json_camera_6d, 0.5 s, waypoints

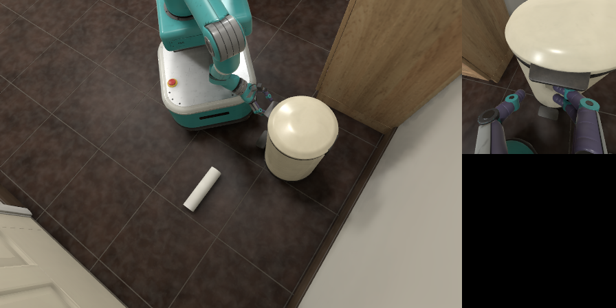R 144 -188 1007, 80 40 44, -31 92 -25, 40, tips 0 -27 122, 10 27 123, -10 27 123. Camera 1230, -8 -33 -94
{"arm": {"position": [0.144, -0.188, 1.007], "rotation": [0.506, -0.063, -0.860, -0.313, 0.916, -0.252], "gripper": 0.040, "thumb": [0.000, -0.027, 0.122], "index": [0.010, 0.027, 0.123], "middle": [-0.010, 0.027, 0.123]}}

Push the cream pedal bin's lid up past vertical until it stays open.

{"arm": {"position": [0.151, -0.209, 0.916], "rotation": [0.504, -0.060, -0.862, -0.321, 0.913, -0.252], "gripper": 0.040, "thumb": [0.000, -0.028, 0.122], "index": [0.010, 0.027, 0.123], "middle": [-0.010, 0.027, 0.123]}}
